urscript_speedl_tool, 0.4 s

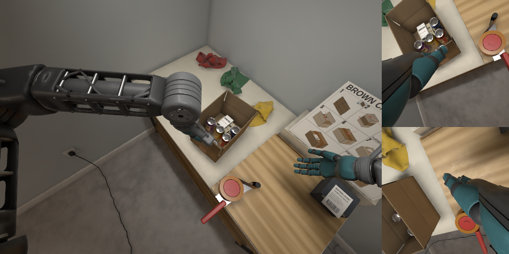R 340 473 155, -83 33 44, 38 93 1, 30, tips 56 103 75, 27 143 97, 5 153 102, -18 145 97. L -20 444 152, -38 83 -40, -57 -56 -61, 28, tips 56 -104 75, 26 -140 101, 5 -154 101, -18 -145 97. Base. Head 10 62. Camera 1598, 0 88 47, 100 0 0

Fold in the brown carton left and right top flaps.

speedl(in_tool([0.178, -0.003, 0.146, -0.03, -0.51, -0.54]), a=5) # right
rq_move(177) # right
set_thumb([0.000, 0.000, 0.000]) # right
set_index([0.000, 0.000, 0.000]) # right
set_middle([0.000, 0.000, 0.000]) # right
set_ring([0.000, 0.000, 0.000]) # right
speedl(in_tool([-0.007, -0.046, 0.063, 0.00, -0.01, 0.02]), a=5) # left
rq_move(179) # left
set_thumb([0.000, 0.000, 0.000]) # left
set_index([0.000, 0.000, 0.000]) # left
set_middle([0.000, 0.000, 0.000]) # left
set_ring([0.000, 0.000, 0.000]) # left
set_base([0.000, 0.000, 0.000])
set_head([0.00, 0.00])
